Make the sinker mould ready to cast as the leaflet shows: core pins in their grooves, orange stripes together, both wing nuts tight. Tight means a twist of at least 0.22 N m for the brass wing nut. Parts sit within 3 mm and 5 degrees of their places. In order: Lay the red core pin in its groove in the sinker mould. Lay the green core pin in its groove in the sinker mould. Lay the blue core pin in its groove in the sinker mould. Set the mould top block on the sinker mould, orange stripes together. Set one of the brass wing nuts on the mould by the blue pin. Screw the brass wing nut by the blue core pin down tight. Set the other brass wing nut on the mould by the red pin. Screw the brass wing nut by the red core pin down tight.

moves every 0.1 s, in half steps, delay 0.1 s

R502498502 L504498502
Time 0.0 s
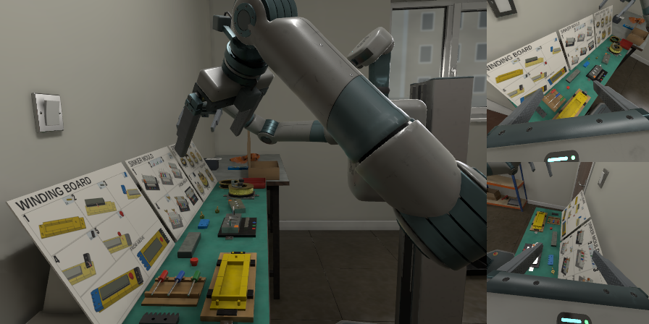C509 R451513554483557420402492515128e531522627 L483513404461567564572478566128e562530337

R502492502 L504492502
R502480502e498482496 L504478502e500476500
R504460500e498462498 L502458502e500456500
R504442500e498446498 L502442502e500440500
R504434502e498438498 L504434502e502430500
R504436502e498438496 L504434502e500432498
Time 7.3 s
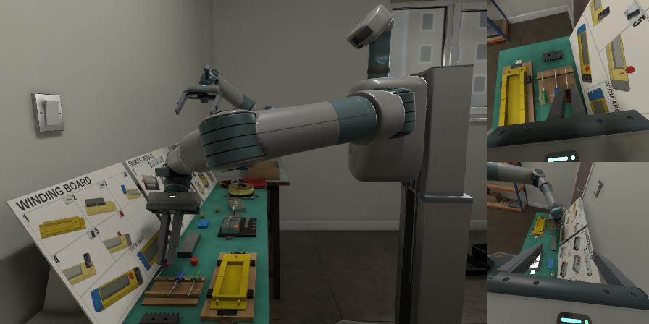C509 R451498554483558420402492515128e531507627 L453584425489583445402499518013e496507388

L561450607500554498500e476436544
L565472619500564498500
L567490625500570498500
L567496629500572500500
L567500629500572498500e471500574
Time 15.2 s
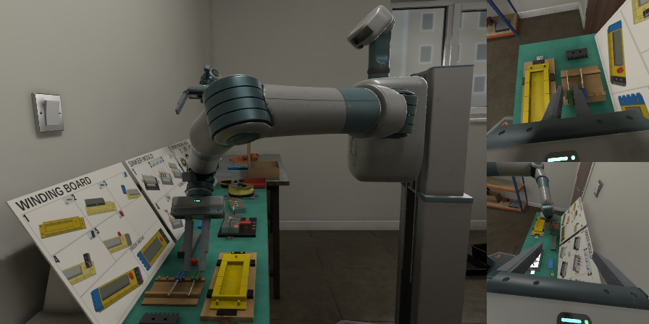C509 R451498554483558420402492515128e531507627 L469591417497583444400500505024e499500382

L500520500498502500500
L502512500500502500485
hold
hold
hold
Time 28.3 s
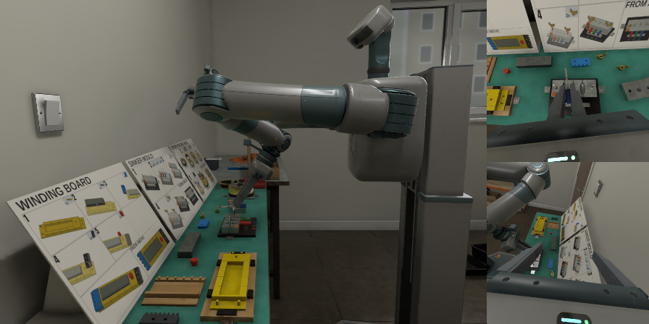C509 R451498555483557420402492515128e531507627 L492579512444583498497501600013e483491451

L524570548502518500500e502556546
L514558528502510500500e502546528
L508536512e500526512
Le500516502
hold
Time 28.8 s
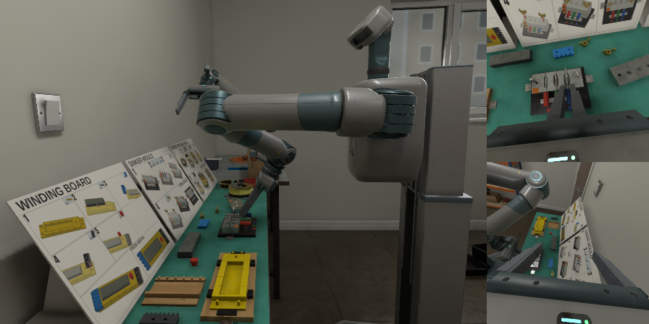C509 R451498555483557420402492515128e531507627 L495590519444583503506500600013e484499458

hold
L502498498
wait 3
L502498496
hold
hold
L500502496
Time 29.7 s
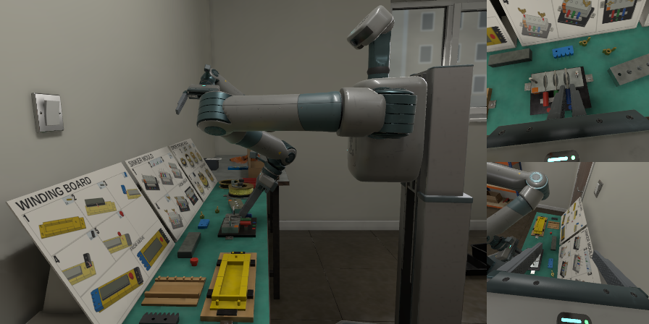C509 R451498555483557420402492515128e531507627 L495590519444583503506500600013e484499458

L498504496
L498508498
L498506498
L500504498
L502502498500500500510
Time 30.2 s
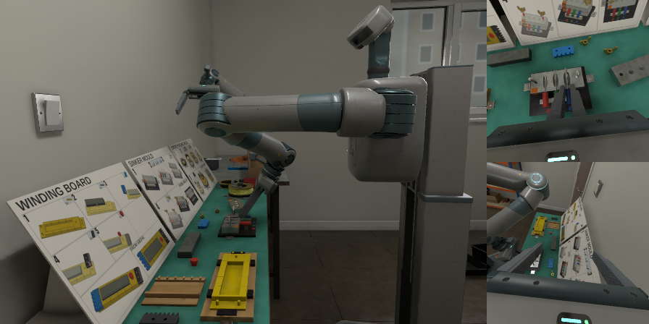C509 R451498555483557420402492515128e531507627 L495592519444583503506500600013e484500458

L502500498500500500504
hold
hold
L502496498
L502484500500502500500
L500470504500504500500
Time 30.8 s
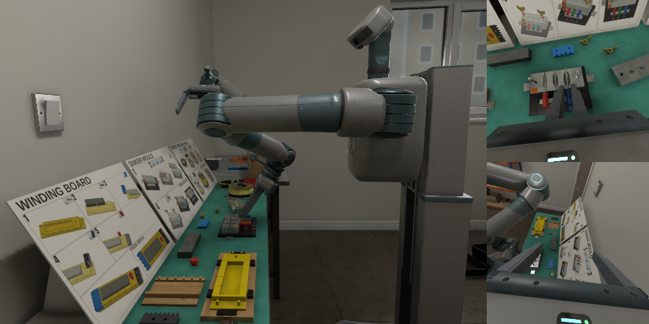C509 R451498555483557420402492515128e531507627 L495591519444583503506500600017e484500458

L498446516500514500500e502454492
L496432534502526502540e502436488
L493438562502550502540e502436480
L491458586502570502538e502446476
L489478606502588502500e500462466
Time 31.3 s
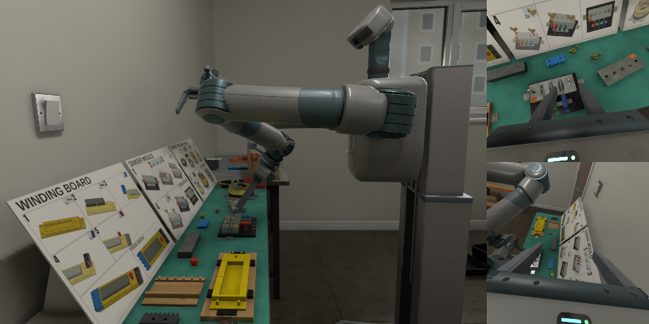C509 R451498555483557420402492515128e531507627 L494581528445582516528500596063e484489456

L487490614504598502500e500470462
L487496620504604502500e500474464
L487498620506604502500e502470474
L489508620504598502500e504476502
L489518618506588502500e508480534
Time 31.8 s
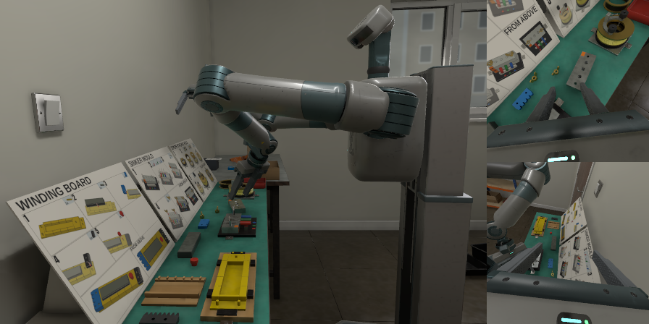C509 R451499555483557420402492515128e531507627 L491581552468581548583500556063e485483451

L489534614504574502500e513488566
L487546604504560502500e517494588
L491544578504542502500
L493536550504526500500
L498522522
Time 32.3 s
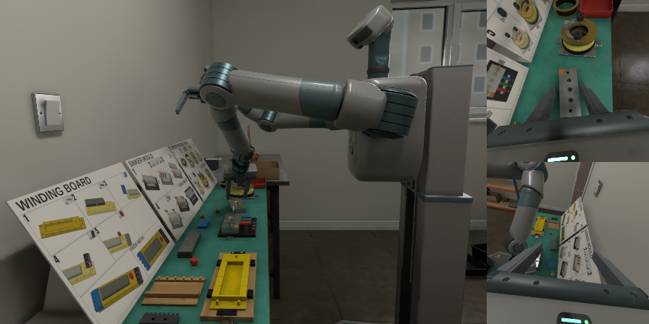C509 R451498555483557420402492515128e531507627 L489589571489580559598500518063e487481465

hold
hold
hold
L502498500
hold
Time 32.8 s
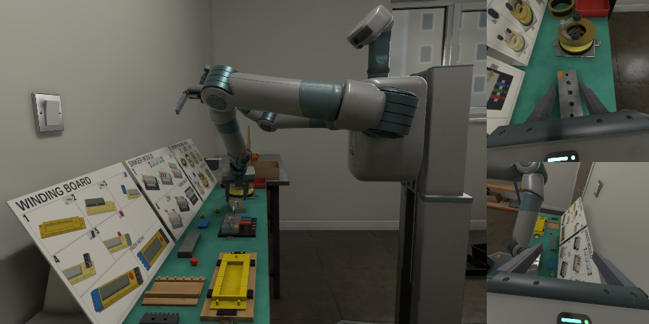C509 R451498555483557420402492515128e531507627 L488590572490580559599500516063e487482466

L502504498
L502514498
L504524498
L504528498500502502500
L502524498
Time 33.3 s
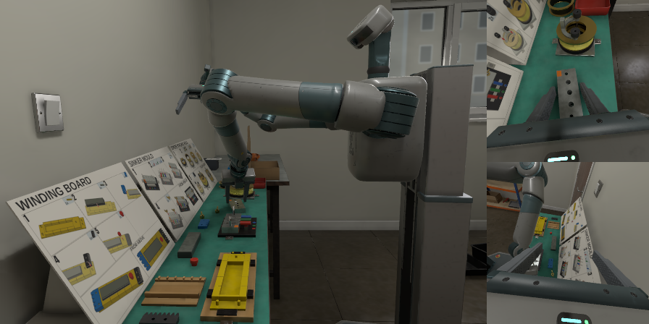C509 R451498555483557420402492515128e531507627 L489593572491580559599500516063e487486466

L502516498
L502508498500500500483
hold
hold
hold
L502492496500498500500
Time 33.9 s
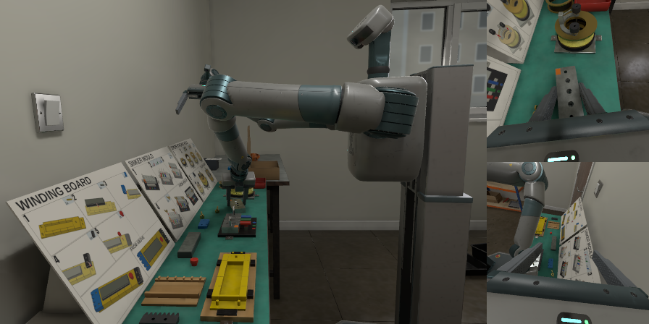C509 R451498555483557420402492515128e531507627 L489595572490580559599500515056e486488466

L502480494500494500500e502484498
L500466482500482500500e498486482
L496448468500464500500e494490466
L491440450500446500500
L489436440500434500500
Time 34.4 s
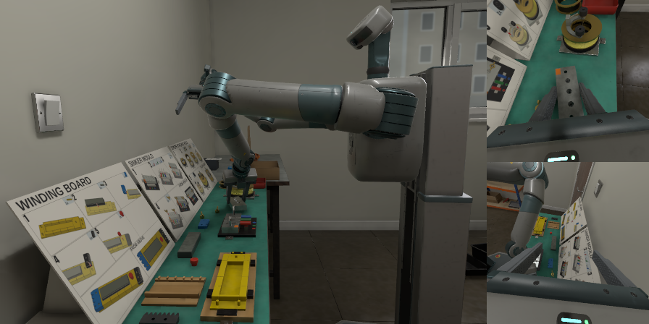C509 R451498555483557420402492515128e531507627 L488589568481580556595501532056e486487462

L489438434502428500500e494506470
L487440434502424500500e500494492
L489448436502424502500e504492512
L491458440500422502500e506490528
L495472444500422502500e508502544
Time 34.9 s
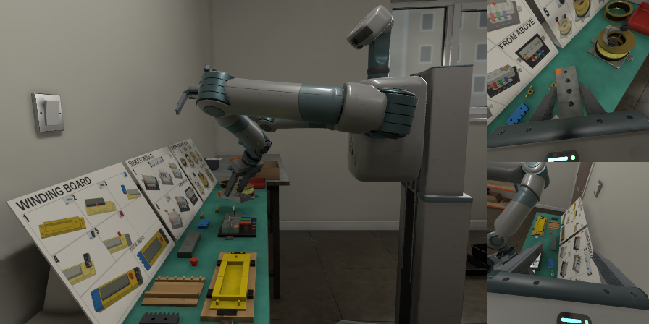C509 R451498555483557420402492515128e531507627 L485579556455580540566500575056e485486460

L499484448500422500500e511512554
L500492452500422500500e513518560
L502496452500422500500e513522558
L502498452500422500500e515522558
L504498454500424502500e515522554
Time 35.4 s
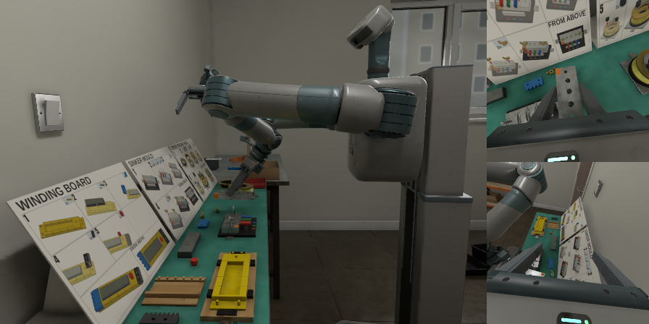C509 R451499555483557420402492515128e531507627 L485577546441580510517500598056e488489470

L502496454500424502500e512524546
L504496454500422502500e512530544
L504496454500422500500e510528536
L504498452500422500500e508524528
L504496452500424500500e512498530
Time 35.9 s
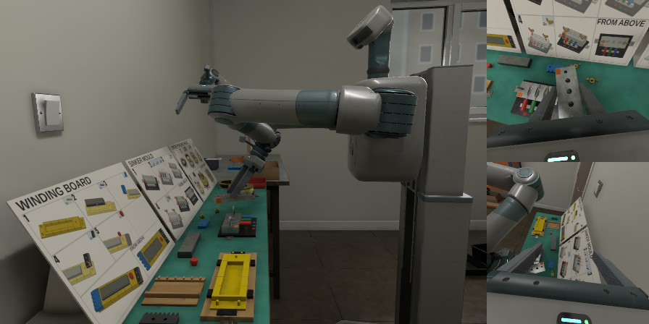C509 R451498555483557420402492515128e531507627 L485577537444580478463500593056e490494479

L504496452500424500500e512490528
L504496452498424502500e514476528
L504494452500424502500e510478518
L505494446500424502500e508472512
L507496436500424500500e500474492
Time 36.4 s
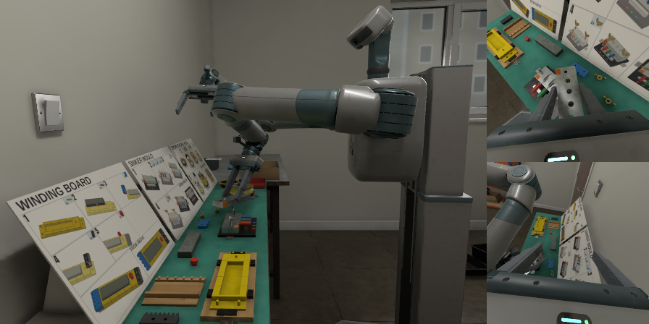C509 R451498555483557420402492515128e531507627 L485577527464580452421500561056e492490483

L511498436500432500500e516430510
L509496442500444500500e538392534
L508494454500458502500e550384547
L504492462500464502500e550404545
L504492464500468502500e540434534
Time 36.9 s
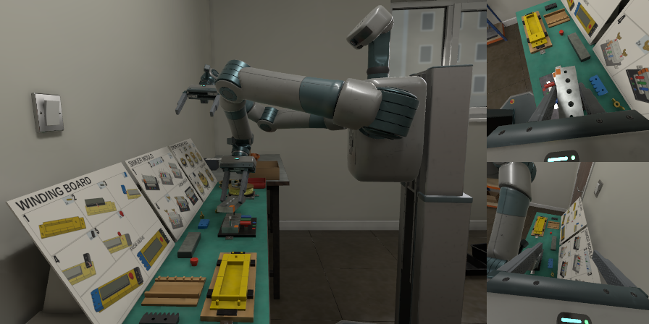C509 R451498555483557420402492515128e531507627 L487578516485580442403500525056e498472488

L502496464500468500500e532454528
L504498464500468500500e526466522
L504500472500476500500e518478516
hold
L502496494500496502500
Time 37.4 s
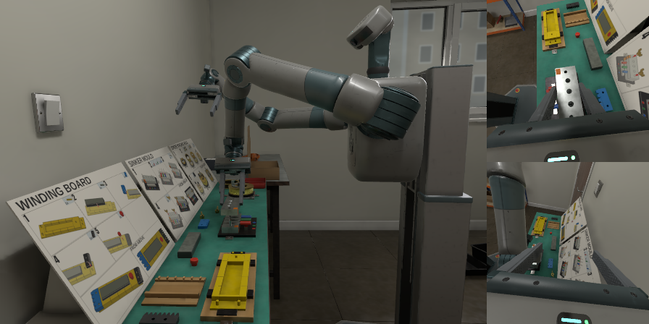C509 R451498555483557420401492515128e531507627 L487578510496580440400500506056e504464491

hold
hold
hold
L502498496
L502502494
L502508494
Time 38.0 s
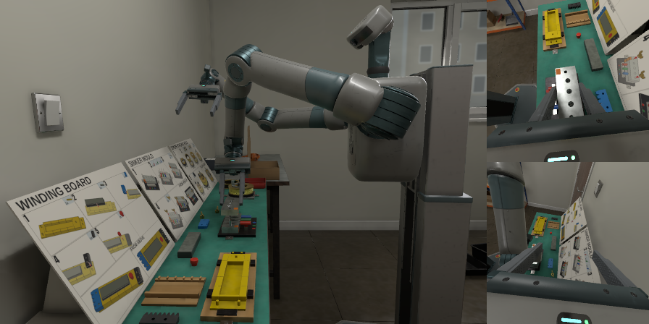C509 R451498555483557420402492515128e531507627 L487578510496580440400500506056e504464492

L502514496
L500524500
L498528502
L498524502
L500514498e500516510
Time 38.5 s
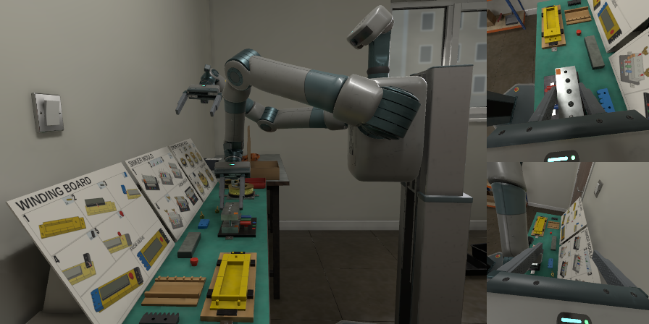C509 R451498555483557420402492515128e531507627 L487583510496580440400500506056e503468493

L502506496e504504508
L504502494e506500510
L506502492e504500506
L506504492e502502504
L506508494
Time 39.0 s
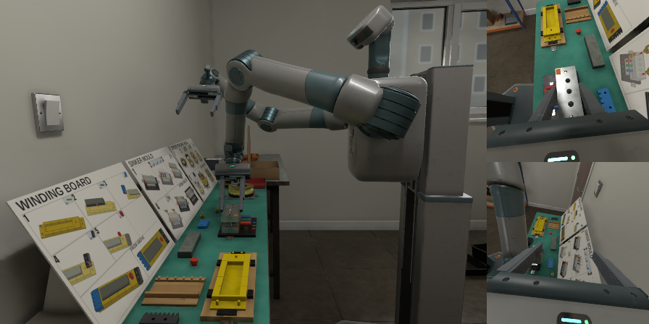C509 R451499555483557420402492515128e531507627 L487584510496580440400500506056e504467494

L502508498
L500514500
L500520500
L500516500
L502508498
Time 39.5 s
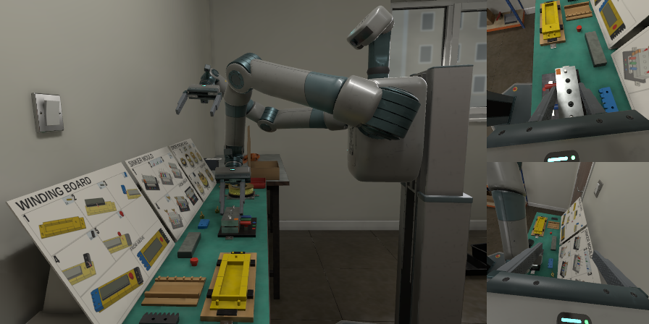C509 R451498555483557420402492515128e531507627 L487588510496580440400500506056e504470495

hold
hold
L502498498
L502500498500500500514
hold
hold
